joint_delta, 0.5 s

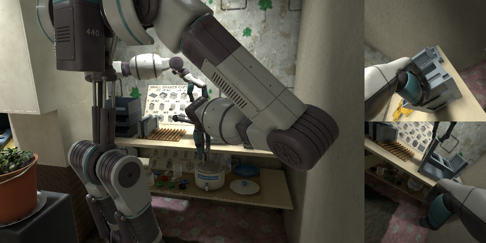R joints 17 51 -60 134 3 -68 55, 357 -102 818, 1 0 -100, 94 33 0, 38, tips 21 29 153, 30 87 154, 6 88 155. L joints 56 47 -59 104 71 -58 -12, 645 127 974, 3 0 -100, -53 85 -1, 15, tips 21 -39 153, 29 -74 154, 5 -75 153. Torso joints 570. Base. Camera -501 -692 1253, 75 61 -27, 63 -78 -3

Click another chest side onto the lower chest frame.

R501500501503498498500499t500500500i500501500m500501500 L498501499502497500501502t500501500i500499500m500499500 T499 B500500500
